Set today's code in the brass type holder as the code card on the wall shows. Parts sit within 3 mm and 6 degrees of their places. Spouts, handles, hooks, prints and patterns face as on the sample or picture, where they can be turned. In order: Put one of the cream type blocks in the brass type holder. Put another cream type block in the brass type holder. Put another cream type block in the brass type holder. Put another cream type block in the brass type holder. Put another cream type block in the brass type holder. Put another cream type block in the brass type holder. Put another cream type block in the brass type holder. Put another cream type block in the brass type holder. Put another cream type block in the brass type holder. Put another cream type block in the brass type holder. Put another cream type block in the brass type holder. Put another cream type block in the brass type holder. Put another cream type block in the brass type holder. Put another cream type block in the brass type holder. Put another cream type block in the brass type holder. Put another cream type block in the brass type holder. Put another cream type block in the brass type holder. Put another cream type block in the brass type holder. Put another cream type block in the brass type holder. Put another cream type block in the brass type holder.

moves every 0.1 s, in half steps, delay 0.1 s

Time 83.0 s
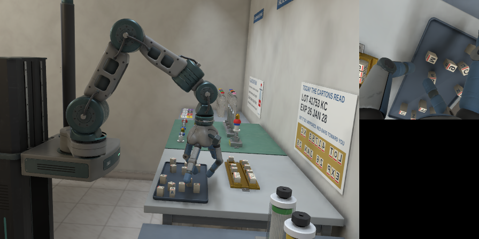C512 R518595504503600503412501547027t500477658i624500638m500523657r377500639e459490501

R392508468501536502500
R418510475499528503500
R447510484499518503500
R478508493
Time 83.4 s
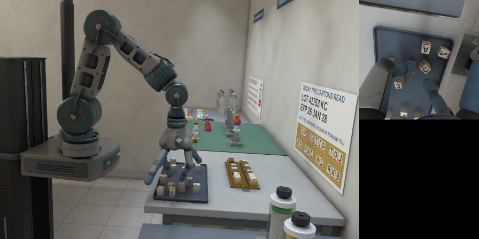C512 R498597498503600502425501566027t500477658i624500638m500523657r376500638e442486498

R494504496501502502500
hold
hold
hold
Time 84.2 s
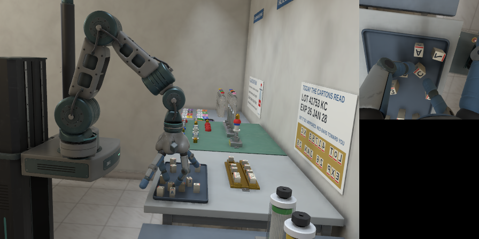C512 R497601498502600502426500568027t500477658i624500638m500523657r376500638e442486497

R500514500
R501506502t500506499m500495500
Rt500506499m500495500
R500498500t500503499m500497499
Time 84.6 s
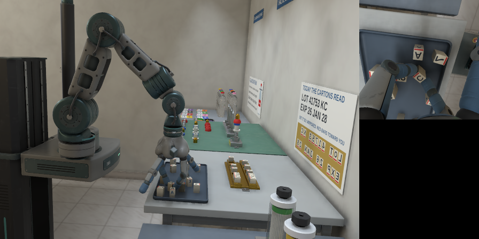C512 R497603498502600502426500568018t500482658i624500638m500519658r376500638e444488497

R500488500i497500503m500497498r503500503
R500476500i496500504r505500504
R500458500i495500505r505500505
R504446503500502500500i497500503
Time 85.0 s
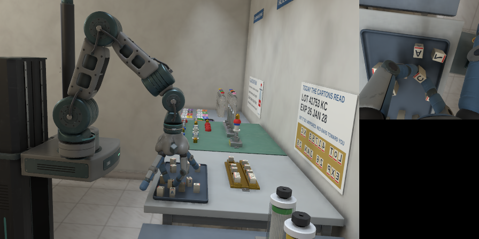C512 R497600498502600502426500568017t500483658i621500641m500519658r379500641e442487497

R517454516500516500500i499500500r503500502
R534470532500532500500r501500500
R559486555501556502500
R578496575501576502500r501500500
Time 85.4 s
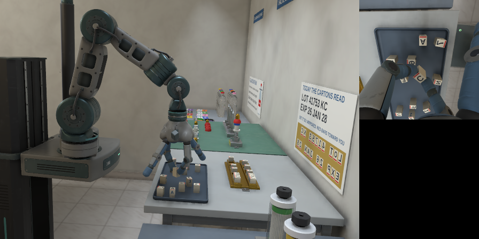C512 R502591502503600502439500579017t500483658i619500642m500519658r383500643e439485498

R587502583500584500500
R590502584500586500500
R587500583500588500500
R590500584499588498500
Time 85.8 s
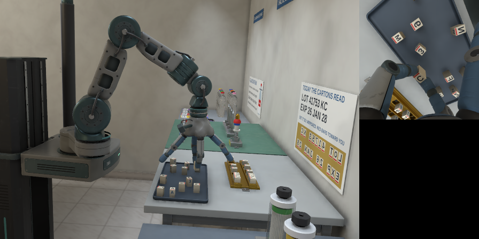C512 R520591519503600500495500600017t500483658i620500642m500519658r384500644e456488506

R590502584499586498500
R587502583499586498500
R587502583499586498500e580538560
R587504583501586497500
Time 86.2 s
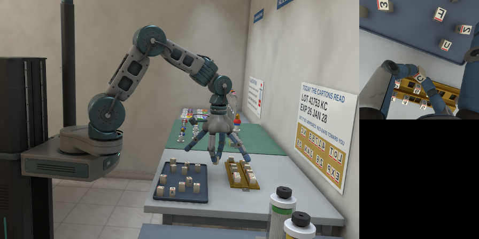C512 R538592537502600498555501583017t500483658i620500642m500519658r384500644e473493518

R589506583501586497500
R589506583501588497500
R590506584500586500500
R585506578499582498500
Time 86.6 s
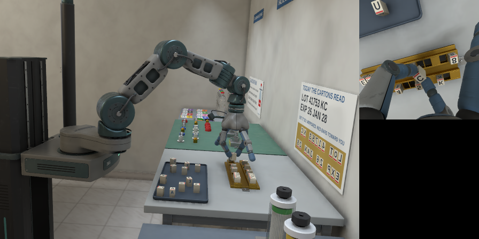C512 R557593554500600497594501534017t500483658i620500642m500519658r384500644e490502532

R565508561501564497500
R541508540501542497500
R519504515501520497500
hold
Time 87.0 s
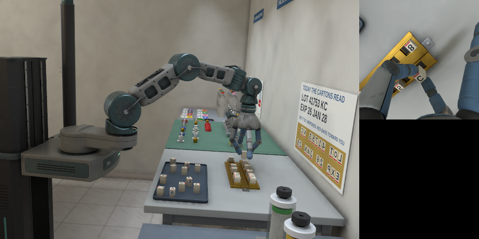C512 R569594566499600497600501494017t500483658i620500642m500519658r384500644e503513545

R502498499
hold
hold
hold
R499516498
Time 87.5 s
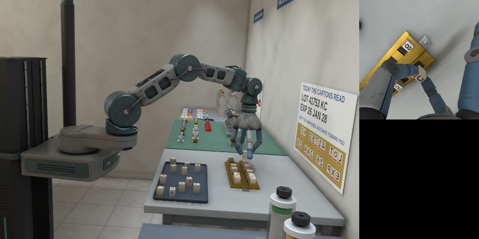C512 R570594566500600497600500493017t500483658i620500642m500519658r384500644e503513545

R499530498
R498534501
R498526501
R498520501
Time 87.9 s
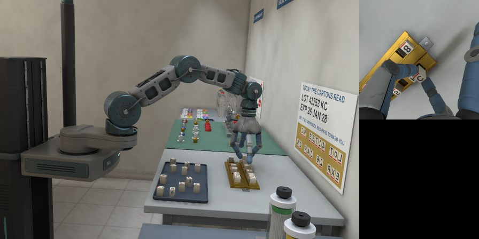C512 R570599566500600497600500493017t500483658i620500642m500519658r384500644e504515545

R500516500
hold
hold
hold
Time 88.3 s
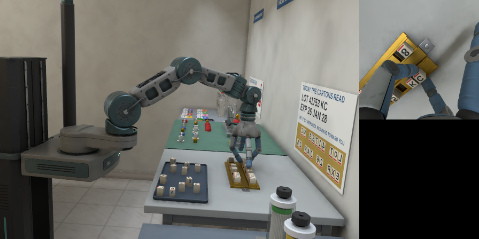C512 R569602566500600497600500493017t500483658i620500642m500519657r384500644e504516545

hold
Rt500501499m500497499r499500500
Rt500501500m500499500
R500498500t500499500m500501500r501500500
R500494500t500497500m500503500r501500500
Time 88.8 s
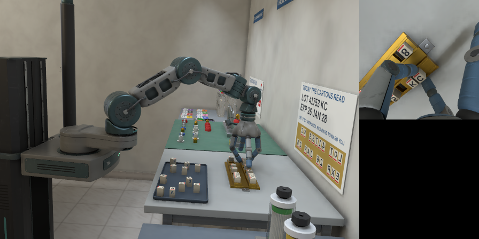C512 R569602566500600497600500493018t500482658i620500642m500519658r383500644e504516545

R500476500t500495500m500505500
R496460497500498500500
R478462491500494500500t500497500i502500498m500501500r496500497
R453476483500490500500i503500497r494500496
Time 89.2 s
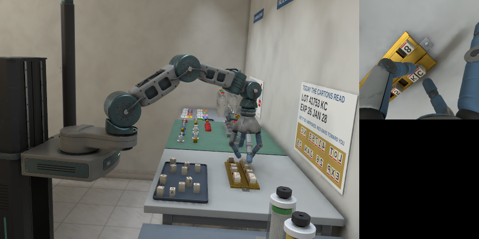C512 R569597565500600497600500495027t500478658i620500642m500524658r384500644e503514545

R423488472502484499500i504500497r494500496
R396496463503480501500r496500497
R383500459501478502500i502500498r498500498e414444441
R383500459501476502500r498500499
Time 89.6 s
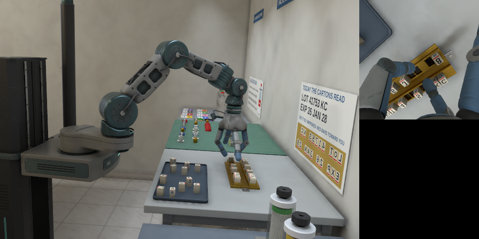C512 R554595560501600498600499505027t500477658i623500639m500523658r378500640e492502537

R383500459504476503500
R383502459504476503500
R380504458502476504500
R380504458502476504500
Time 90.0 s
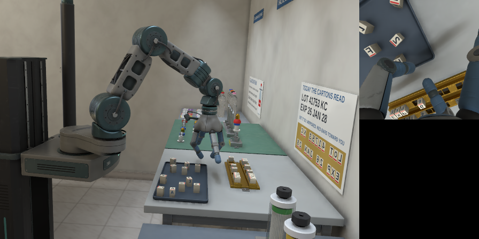C512 R526595551501600500597499524027t500477658i624500638m500523658r376500638e473492526

R383504459501476502500
R388506461501476502500
R415510469502482504500
R445512481502490504500
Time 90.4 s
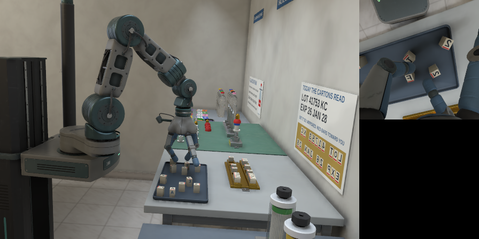C512 R505596543501600500592499539027t500477658i624500638m500523658r376500638e455486515

R476508492499496503500
hold
hold
hold
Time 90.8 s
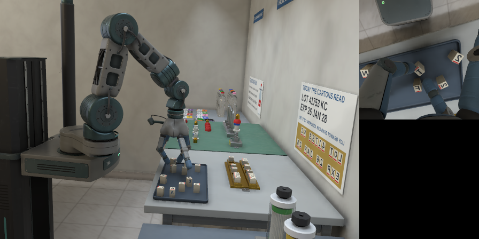C512 R497598541500600501590500543027t500477658i624500638m500523658r376500638e451485513

hold
R500512500500498500500
R499522498
R499526498500498500500
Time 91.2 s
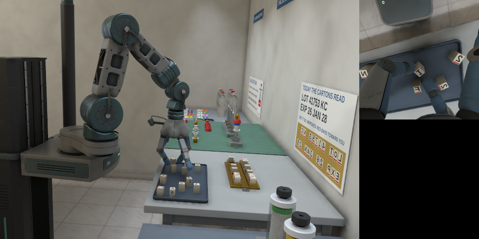C512 R498599541500600501590500544027t500477658i624500638m500523658r376500638e451485513

R500522500t500506500m500494500
R500514500
R500508500t500506500m500494500
Rt500506500m500494500
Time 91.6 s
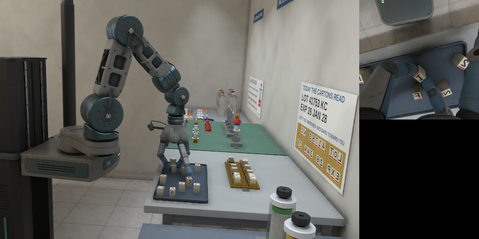C512 R497603541500600501590500544018t500482658i624500638m500518658r376500638e454486515

R500498500t500503498i499500501m500496498r501500501
R500488500i498500502r502500502
R500476500i497500502r503500503
R500458500t500502499i497500502
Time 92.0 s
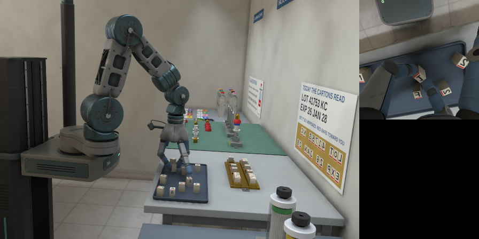C512 R498602541500600501590500544017t500483658i623500639m500518658r377500639e454486515

R504446500
R522454500500504500500i496500503r501500501
R544470498501510502500
R577486497501516502500
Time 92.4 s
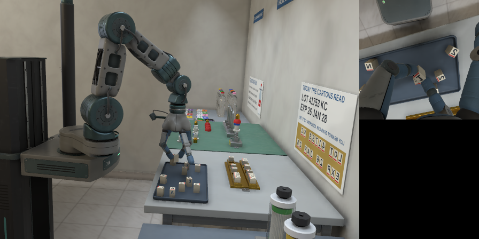C512 R500592541500600501590499543017t500482658i619500642m500518658r379500641e449485512

R601496496501522502500
R614502496500524500500
R616502495500526500500
R615502493501526497500e582536516
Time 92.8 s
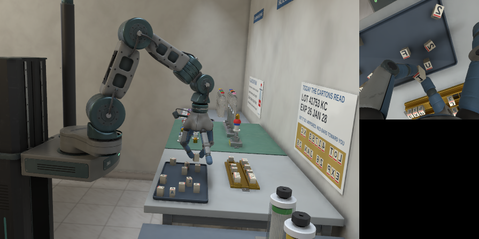C512 R521591540499600502596501528017t500482658i617500643m500518658r379500641e462488516

R615502493501524497500
R614504494501524497500
R615506497501526497500
R615508497501526497500
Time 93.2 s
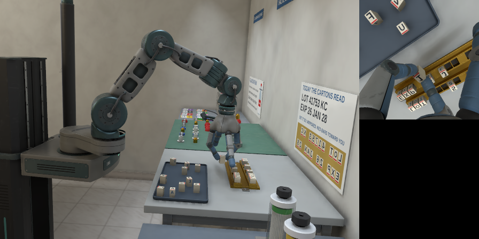C512 R543592538499600503599501512017t500482658i617500643m500518658r379500641e480496520

R609508494500524500500
R585510495499518498500
R555510499501512497500
R525506501
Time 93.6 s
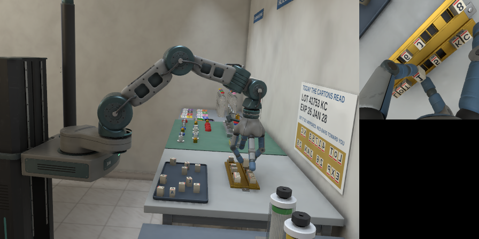C512 R566594537499600503600501495017t500482658i617500644m500518658r379500641e497507524

hold
R501500502
hold
hold
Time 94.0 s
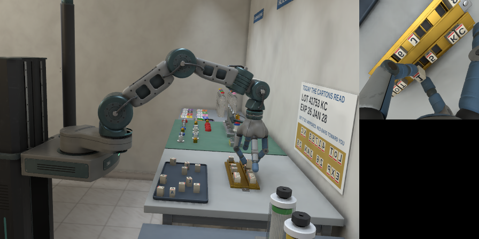C512 R568594537500600504600500493017t500482658i617500644m500518658r379500641e499509524

R499516498
R499530498
R499532498
R500526500
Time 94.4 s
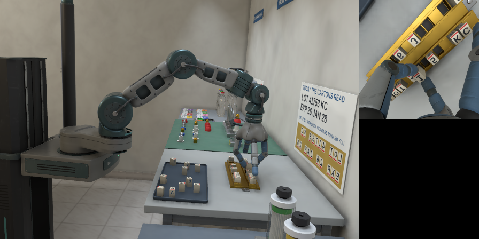C512 R568598537500600503600500493017t500482658i617500644m500518658r379500641e500510524

R500520500
R501516502
R501508502
hold
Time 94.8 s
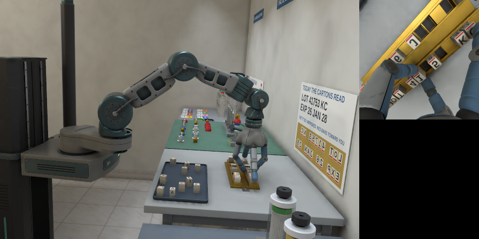C512 R568602537500600504600500494017t500482658i617500644m500518658r379500641e501511524

hold
Rt500502499m500497498
R500498500t500501500m500499500
Rt500499500m500501500
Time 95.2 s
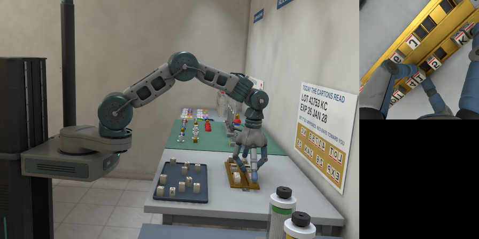C512 R568602537500600504600500494017t500482658i617500644m500518658r379500641e501511525

R500494500t500497500m500503500
R500476500t500495500m500505500
R496460497500498500500
R480462488500488500500i503500498m500502500r498500499
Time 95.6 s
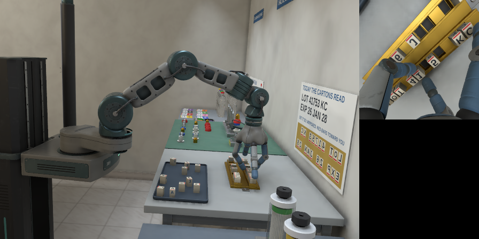C512 R568599537500600504600500494025t500478658i617500644m500522658r379500641e501510525

R461478473498476501500i505500496r498500498
R434490450498458501500i505500496r497500497
R414496436497444499500i504500497e429460449
R403498428497438499500i503500498
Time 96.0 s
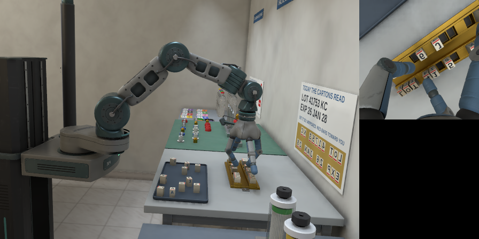C512 R560595532500600503599500511027t500477658i621500641m500523658r378500640e493504520

R400500427498438501500
R402502431498438501500
R402502431497436499500
R401500429497436499500
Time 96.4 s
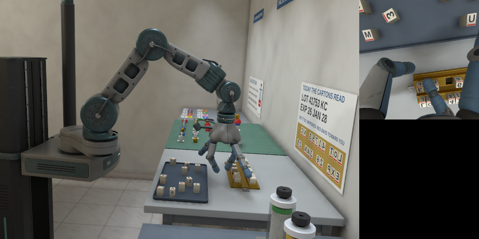C512 R537595515501600501581499558027t500477658i624500638m500523658r376500638e476496509

R403502428497438499500
R403504428498438501500
R401504429498436501500
R402506431497436499500
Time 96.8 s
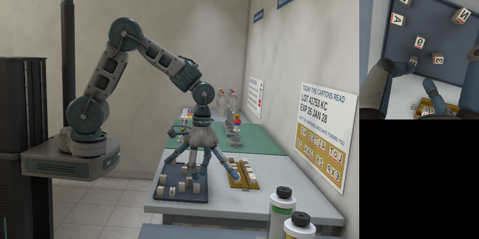C512 R516596500502600500547500589027t500477658i624500638m500523658r376500638e458490501

R407506433499440498500
R428508447500454500500
R454508467500470500500
R479506486498486501500
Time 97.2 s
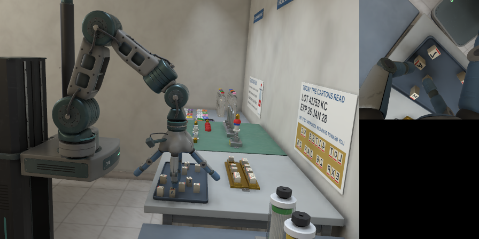C512 R499597487503600500510500600027t500477658i624500638m500523658r376500638e442487495

hold
hold
hold
R502500499500500500500
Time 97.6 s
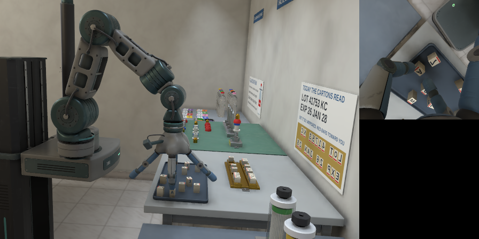C512 R497598486503600500506500600027t500477658i624500638m500523658r376500638e440486494

R502502499
R500512500500502500500
R500522500
R500526500
R500522500t500506499m500494499
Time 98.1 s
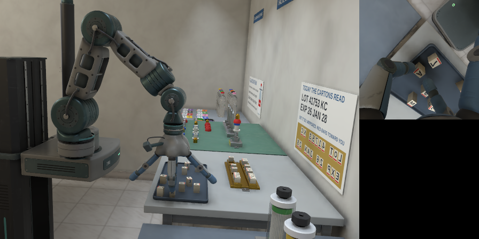C512 R497600486503600500507500600027t500477658i624500638m500523658r376500638e442487494

R500514500
R500506500t500506500m500494500
Rt500505500m500495500
Rt500501499m500497499
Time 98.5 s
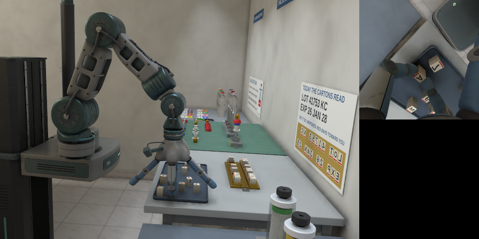C512 R498603486503600500507500600018t500482658i624500638m500519658r376500638e444488494

R500490500i498500502r502500502
R500476500i497500502
R500458500i497500503m500498498r503500503
R502446504500502500500
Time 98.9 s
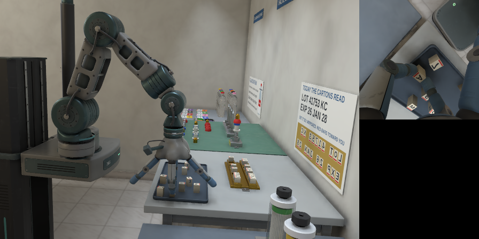C512 R498602486503600500507500600018t500482657i623500639m500518658r377500639e443487494

R515452517500512500500i496500503
R532468536500524500500i498500502
R556486561501542502500
R574496584500556500500i498500501
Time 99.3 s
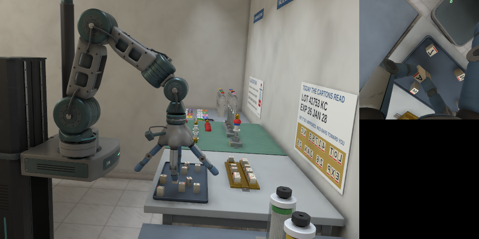C512 R500592490503600499516500599018t500482657i619500643m500518657r379500641e439485496

R581502593500562500500i499500500
R581502593500562500500e575518538
R580500592500562500500i499500501
R580502592502562499500
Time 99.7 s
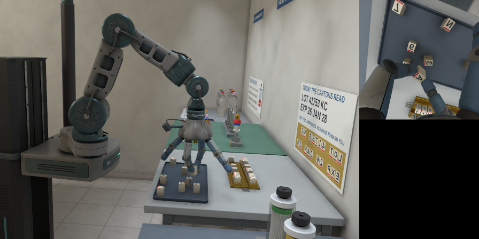C512 R517591508502600498555501583018t500482657i618500643m500518657r379500641e454488503

R582502595501564497500
R581504593499564498500
R580504592499562498500
R582506591502562499500
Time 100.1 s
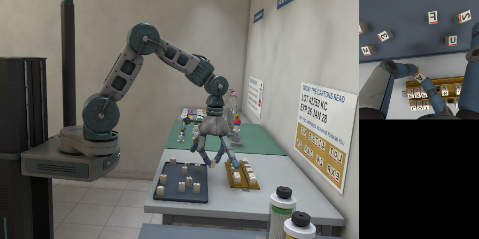C512 R534592528501600497587501550018t500482657i617500644m500518657r379500641e471492515

R582506591502562499500
R576506587499560498500
R558508569499546498500
R538510544501530497500
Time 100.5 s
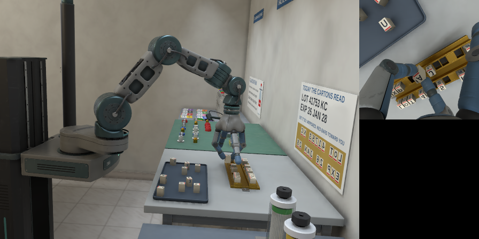C512 R551593546499600497600501508018t500482657i617500645m500518657r379500641e487500529

R518506518501514497500
hold
hold
hold
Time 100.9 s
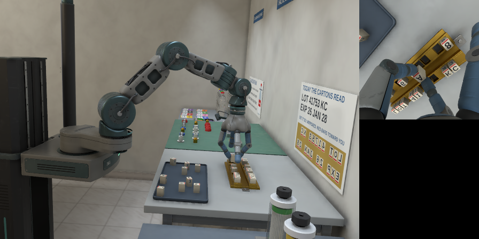C512 R556594552499600497600500493018t500482657i617500645m500518657r379500641e492503533

hold
hold
R499514498
R499530498
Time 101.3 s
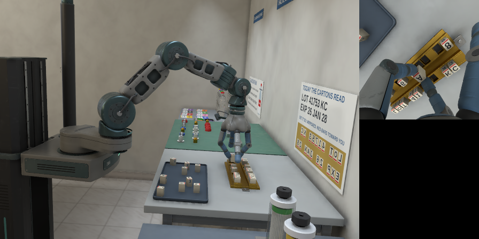C512 R556594552500600497600500494018t500482657i617500645m500518657r379500641e492503533

R499534498
R500526500
R500518500
R500516500
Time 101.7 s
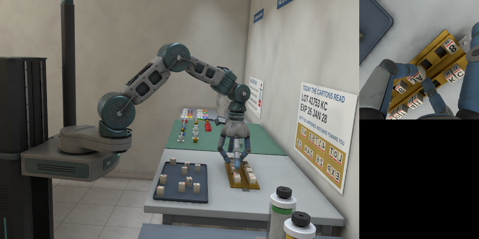C512 R556600552500600497600500494018t500482657i617500645m500518657r379500641e493505534

hold
hold
R500500500
hold
hold
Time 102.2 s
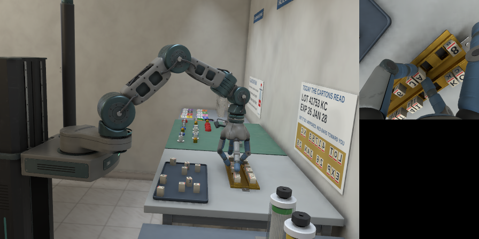C512 R556602552500600497600500494018t500482657i617500645m500518657r379500641e494506534

R500498500t500501500m500499500
Rt500499500m500499500
R500498500t500498500m500502500
R500494500t500497500m500503500
